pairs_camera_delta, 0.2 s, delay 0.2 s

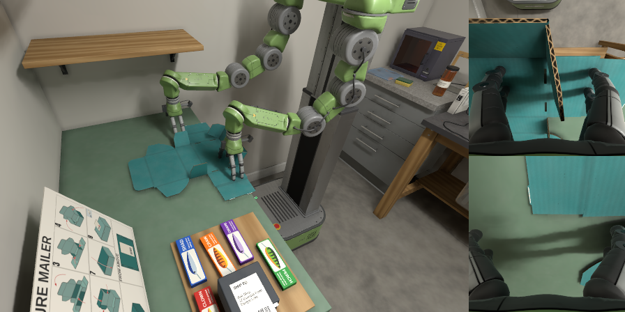R -295 -146 1263, -8 71 70, 40 66 -63, 126, tips 19 -100 128, 18 99 131, -18 100 130, -18 -99 131. L -17 41 1075, -9 78 62, 41 59 -69, 126, tips 19 74 146, 18 -74 146, -18 -74 146, -18 75 146. Base. Camera 1550, 4 -77 -64

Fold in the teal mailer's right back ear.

R: position x=+18 y=+9 z=-38 rotation rx=-0.1 ry=+0.1 rz=-0.2 thumb thumb_x=+0 thumb_y=+13 thumb_z=+11 index index_x=+0 index_y=-14 index_z=+10 middle middle_x=+0 middle_y=-14 middle_z=+9 ring ring_x=+0 ring_y=+14 ring_z=+9 | L: position x=+0 y=+6 z=+5 rotation rx=+1.6 ry=+2.2 rz=-2.5 grip=-9 thumb thumb_x=-1 thumb_y=-4 thumb_z=+2 index index_x=+0 index_y=+2 index_z=+0 middle middle_x=+0 middle_y=+0 middle_z=+1 ring ring_x=+0 ring_y=-3 ring_z=+1 | base forward=+0 left=+0 turn_left=+0.0
